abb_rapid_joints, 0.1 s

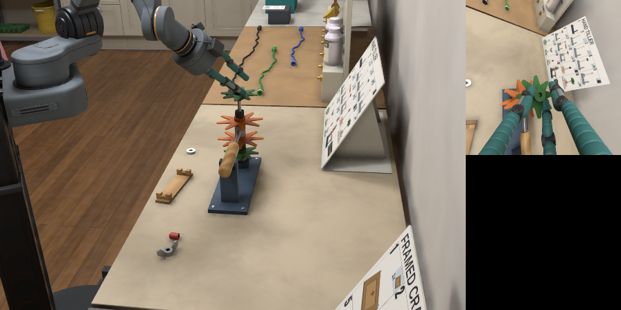R joints -39 104 32 112 53 59 -57, 540 -163 255, 71 18 -68, 66 16 73, 36. Torso joints 823. Base. Camera 43 -1511 792, 29 84 -46, 94 -35 -4
MoveAbsJ [-39.1,103.9,32.2,112.1,52.7,59.0,-57.4], vmax, fine, tool0;
g_MoveTo 35.6;
Set_torso [822.7];
Set_base [0.0,0.0,0.0];

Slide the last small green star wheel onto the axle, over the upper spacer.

MoveAbsJ [-39.3,102.2,33.7,111.9,53.4,54.7,-55.4], vmax, fine, tool0;
g_MoveTo 31.0;
